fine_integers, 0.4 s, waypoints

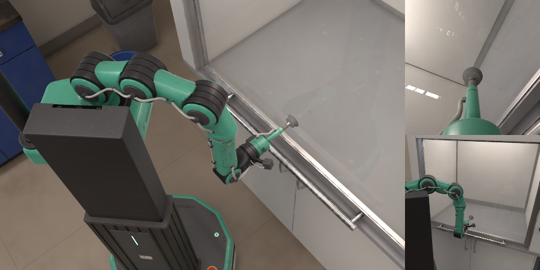R 167 -511 1057, 71 -70 0, -34 -35 -87, 0. Camera -701 -487 2289, 53 17 -83, 14 -98 -12
16669,-51131,105708,-12615,16623,-20761,0

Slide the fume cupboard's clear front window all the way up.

16881,-51143,120792,-12684,16660,-20779,0
